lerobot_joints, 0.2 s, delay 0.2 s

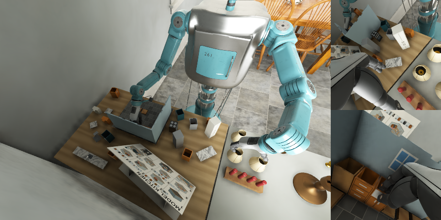R joints 18 15 7 84 29 -58 -6, 546 -325 85, 13 20 -97, 99 -5 12, 0, tips 15 38 124, 24 51 125, 6 51 125. L joints 76 26 -50 54 74 -101 -79, 564 270 273, 6 34 -94, 16 92 35, 96, tips 15 12 123, 21 -106 124, 4 -106 125. Torso joints 391. Base. Camera 879 60 917, -50 -27 -82, -40 91 -6
{"right_j1.pos": 18.1, "right_j2.pos": 15.4, "right_j3.pos": 7.3, "right_j4.pos": 84.0, "right_j5.pos": 29.2, "right_j6.pos": -57.7, "right_j7.pos": -5.6, "right_grip.pos": 0, "right_thumb_x.pos": 14.9, "right_thumb_y.pos": 37.9, "right_thumb_z.pos": 124.2, "right_index_x.pos": 24.3, "right_index_y.pos": 50.7, "right_index_z.pos": 125.4, "right_middle_x.pos": 6.0, "right_middle_y.pos": 51.4, "right_middle_z.pos": 124.9, "left_j1.pos": 75.6, "left_j2.pos": 26.5, "left_j3.pos": -49.9, "left_j4.pos": 53.9, "left_j5.pos": 74.0, "left_j6.pos": -101.4, "left_j7.pos": -78.8, "left_grip.pos": 100, "left_thumb_x.pos": 15.1, "left_thumb_y.pos": 12.0, "left_thumb_z.pos": 123.1, "left_index_x.pos": 21.2, "left_index_y.pos": -105.7, "left_index_z.pos": 124.2, "left_middle_x.pos": 4.1, "left_middle_y.pos": -106.2, "left_middle_z.pos": 125.3, "t1.pos": 391.2, "forward.pos": 0.0, "left.pos": 0.0, "turn_left.pos": 0.0}

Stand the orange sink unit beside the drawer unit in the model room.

{"right_j1.pos": 18.3, "right_j2.pos": 15.9, "right_j3.pos": 7.5, "right_j4.pos": 85.6, "right_j5.pos": 29.2, "right_j6.pos": -59.5, "right_j7.pos": -4.8, "right_grip.pos": 6, "right_thumb_x.pos": 14.8, "right_thumb_y.pos": 33.6, "right_thumb_z.pos": 124.6, "right_index_x.pos": 24.1, "right_index_y.pos": 54.3, "right_index_z.pos": 125.8, "right_middle_x.pos": 6.1, "right_middle_y.pos": 55.5, "right_middle_z.pos": 125.4, "left_j1.pos": 75.6, "left_j2.pos": 26.5, "left_j3.pos": -49.9, "left_j4.pos": 53.9, "left_j5.pos": 74.0, "left_j6.pos": -101.4, "left_j7.pos": -78.8, "left_grip.pos": 100, "left_thumb_x.pos": 15.1, "left_thumb_y.pos": 12.0, "left_thumb_z.pos": 123.1, "left_index_x.pos": 21.2, "left_index_y.pos": -105.6, "left_index_z.pos": 124.2, "left_middle_x.pos": 4.1, "left_middle_y.pos": -106.2, "left_middle_z.pos": 125.3, "t1.pos": 391.1, "forward.pos": 0.0, "left.pos": 0.1, "turn_left.pos": 0.0}
